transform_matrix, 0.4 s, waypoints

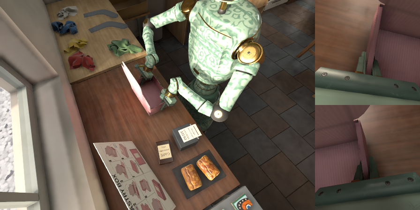R 502 -184 28, 53 0 -85, 3 -100 2, 10. L 479 76 26, 52 1 -85, 0 -100 -1, 9. Base. Camera 737 533 950, -23 -45 -86, -86 50 -4
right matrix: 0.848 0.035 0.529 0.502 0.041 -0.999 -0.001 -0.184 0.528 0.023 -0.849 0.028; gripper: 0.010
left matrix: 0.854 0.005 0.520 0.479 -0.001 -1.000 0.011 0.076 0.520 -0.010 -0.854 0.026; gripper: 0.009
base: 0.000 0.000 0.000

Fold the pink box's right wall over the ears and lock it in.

right matrix: 0.845 0.016 0.535 0.502 0.033 -0.999 -0.022 -0.184 0.534 0.036 -0.845 0.009; gripper: 0.008
left matrix: 0.851 0.009 0.525 0.479 -0.005 -1.000 0.026 0.076 0.525 -0.025 -0.851 0.014; gripper: 0.008
